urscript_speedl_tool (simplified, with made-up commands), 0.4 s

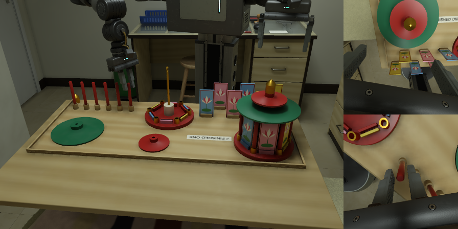R -183 482 1085, 14 98 -14, -70 0 -72, 24. L 305 270 858, 0 100 0, -91 0 40, 110. Base. Camera 595, -2 49 87, 100 4 0

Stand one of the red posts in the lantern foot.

right: speedl(in_tool([0.002, 0.001, -0.005, 0.00, 0.00, 0.00]), a=5)
right: rq_move(255)
left: speedl(in_tool([0.000, 0.000, 0.000, 0.00, 0.00, 0.00]), a=5)
left: rq_move(0)
set_base([0.000, 0.000, 0.000])
